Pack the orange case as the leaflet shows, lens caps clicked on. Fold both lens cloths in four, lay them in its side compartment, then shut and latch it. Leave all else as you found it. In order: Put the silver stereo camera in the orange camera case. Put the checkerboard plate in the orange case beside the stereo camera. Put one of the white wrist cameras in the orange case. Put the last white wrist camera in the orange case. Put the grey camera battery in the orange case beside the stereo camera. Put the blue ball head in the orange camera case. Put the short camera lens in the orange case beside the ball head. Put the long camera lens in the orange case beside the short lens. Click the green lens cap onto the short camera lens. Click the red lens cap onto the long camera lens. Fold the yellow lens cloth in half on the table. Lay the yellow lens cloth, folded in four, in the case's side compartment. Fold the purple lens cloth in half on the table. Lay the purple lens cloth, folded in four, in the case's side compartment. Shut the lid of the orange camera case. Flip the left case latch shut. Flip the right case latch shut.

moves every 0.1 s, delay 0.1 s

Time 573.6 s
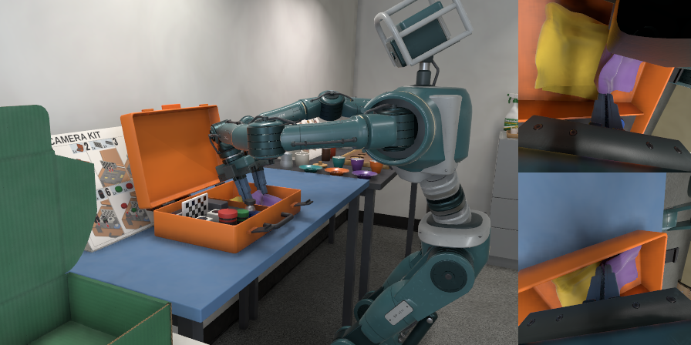C512 R507587598526593474583465457003e561520638 L495586577535593491583465458003e507531513

R496503503 L496503502
R496504502 L496503502
R496504501501500501500 L495503502500500501500
R495503502 L495503502501500501500
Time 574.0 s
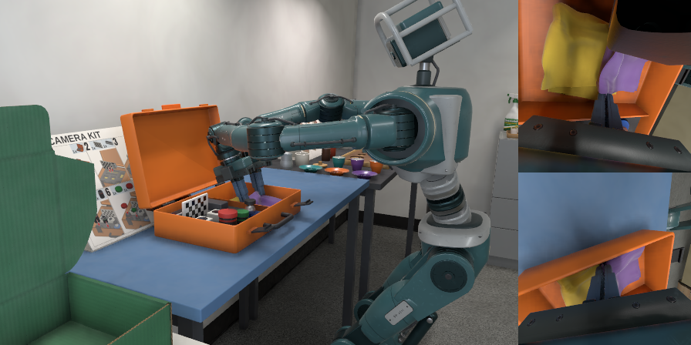C512 R505589599526593474583465457003e561522636 L493588578534594491584465458003e506532515

R496502502501500501500 L496503502501500501500
R497502501500500501500 L497502502
R497502501500500501500 L498502501
hold
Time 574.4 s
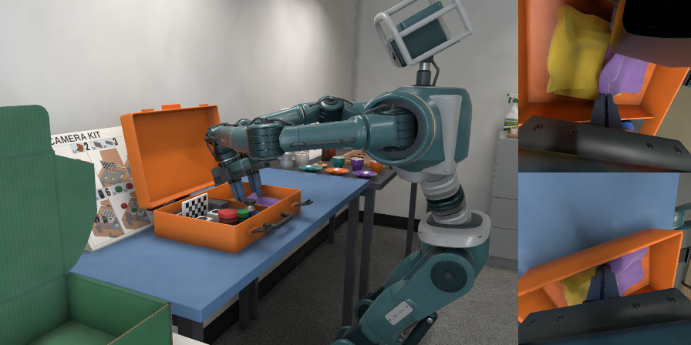C512 R503590600524594475584467457003e560524634 L491589579533594492584467457003e506532516

L499500500
hold
hold
R500500500500500500518 L500500500500500501519
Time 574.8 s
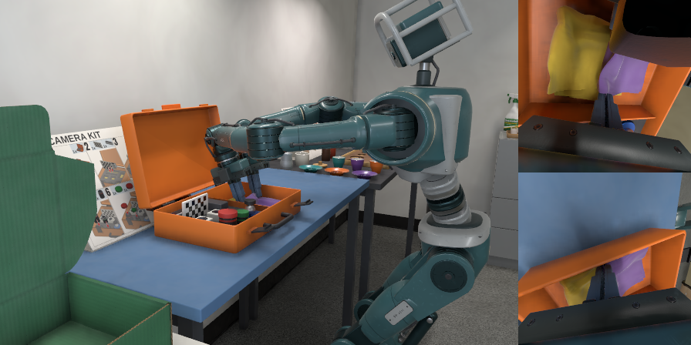C512 R502590600524594475584467457003e560524633 L490589579533594491584467457003e506532516

hold
hold
hold
hold
